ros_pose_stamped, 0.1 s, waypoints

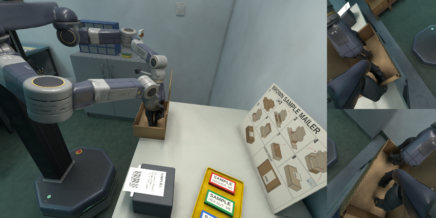R 555 -64 822, 11 -26 -96, 10 96 -25, 34, tips 15 21 124, 23 68 124, 6 72 125, -10 40 66, -21 39 59. L 541 90 834, -3 38 -93, -7 92 38, 6, tips 16 -32 122, 22 -52 122, 7 -54 120, -10 -41 58, -21 -40 52. Base. Camera 625 -649 1319, -3 83 -56, 100 8 6
right_pose: {position: {x: 0.5546, y: -0.0643, z: 0.8218}, orientation: {x: 0.041, y: 0.989, z: -0.128, w: 0.061}}
right_gripper: {position: 0.0340}
right_thumb: {thumb_x: 0.0150, thumb_y: 0.0212, thumb_z: 0.1241}
right_index: {index_x: 0.0232, index_y: 0.0682, index_z: 0.1236}
right_middle: {middle_x: 0.0062, middle_y: 0.0722, middle_z: 0.1252}
right_ring: {ring_x: -0.0098, ring_y: 0.0402, ring_z: 0.0665}
right_little: {little_x: -0.0209, little_y: 0.0391, little_z: 0.0593}
left_pose: {position: {x: 0.5406, y: 0.0902, z: 0.8343}, orientation: {x: 0.035, y: -0.981, z: -0.193, w: 0.008}}
left_gripper: {position: 0.0058}
left_thumb: {thumb_x: 0.0163, thumb_y: -0.0322, thumb_z: 0.1221}
left_index: {index_x: 0.0223, index_y: -0.0516, index_z: 0.1217}
left_middle: {middle_x: 0.0067, middle_y: -0.0543, middle_z: 0.1200}
left_ring: {ring_x: -0.0099, ring_y: -0.0406, ring_z: 0.0577}
left_little: {little_x: -0.0214, little_y: -0.0405, little_z: 0.0523}
base: {forward: 0.0000, left: 0.0000, turn_left: 0.000}

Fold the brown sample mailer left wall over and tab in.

right_pose: {position: {x: 0.5543, y: -0.0681, z: 0.8037}, orientation: {x: 0.040, y: 0.987, z: -0.141, w: 0.060}}
right_gripper: {position: 0.0517}
right_thumb: {thumb_x: 0.0152, thumb_y: 0.0215, thumb_z: 0.1244}
right_index: {index_x: 0.0263, index_y: 0.1016, index_z: 0.1236}
right_middle: {middle_x: 0.0064, middle_y: 0.0738, middle_z: 0.1262}
right_ring: {ring_x: -0.0098, ring_y: 0.0402, ring_z: 0.0662}
right_little: {little_x: -0.0214, little_y: 0.0395, little_z: 0.0588}
left_pose: {position: {x: 0.5399, y: 0.0862, z: 0.8334}, orientation: {x: 0.033, y: -0.994, z: -0.102, w: 0.006}}
left_gripper: {position: 0.0000}
left_thumb: {thumb_x: 0.0201, thumb_y: -0.0691, thumb_z: 0.1031}
left_index: {index_x: 0.0206, index_y: -0.0420, index_z: 0.1173}
left_middle: {middle_x: 0.0057, middle_y: -0.0461, middle_z: 0.1162}
left_ring: {ring_x: -0.0101, ring_y: -0.0424, ring_z: 0.0561}
left_little: {little_x: -0.0211, little_y: -0.0408, little_z: 0.0516}
base: {forward: 0.0000, left: 0.0000, turn_left: 0.001}
